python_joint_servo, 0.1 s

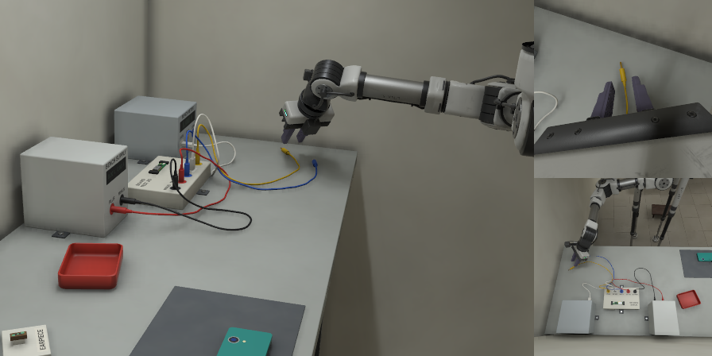R joints 83 80 -88 91 -134 69 58, 776 -443 52, 44 -47 -76, -72 -70 1, 30. Torso joints 648. Camera 303 1064 524, 31 -89 -34, -93 -35 6
arm.servo_j([1.456, 1.392, -1.536, 1.586, -2.340, 1.210, 1.017])
arm.gripper.move(0.030)
torso.move(0.648)

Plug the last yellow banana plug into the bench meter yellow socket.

arm.servo_j([1.418, 1.369, -1.548, 1.493, -2.354, 1.156, 0.988])
